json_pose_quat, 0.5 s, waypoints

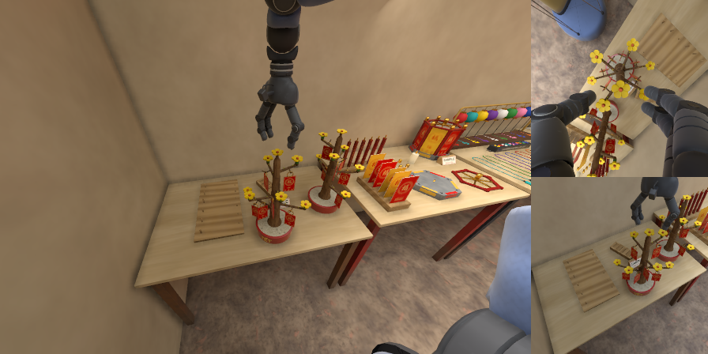R 654 -176 482, 0 0 -100, 84 55 0, 79, tips 0 -51 177, 15 50 179, -15 50 178. Base. Head -12 37. Camera 140 -23 727, 78 -17 -60, -21 -98 0
{"arm": {"position": [0.654, -0.176, 0.482], "rotation": [0.001, 0.477, 0.879, -0.002], "gripper": 0.079, "thumb": [0.000, -0.051, 0.177], "index": [0.015, 0.050, 0.179], "middle": [-0.015, 0.050, 0.178]}, "base": [0.000, 0.000, 0.000], "head": [-0.211, 0.645]}

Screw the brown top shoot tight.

{"arm": {"position": [0.518, -0.189, 0.468], "gripper": 0.080, "thumb": [0.000, -0.052, 0.177], "index": [0.015, 0.051, 0.179], "middle": [-0.015, 0.051, 0.178]}, "head": [-0.209, 0.645]}
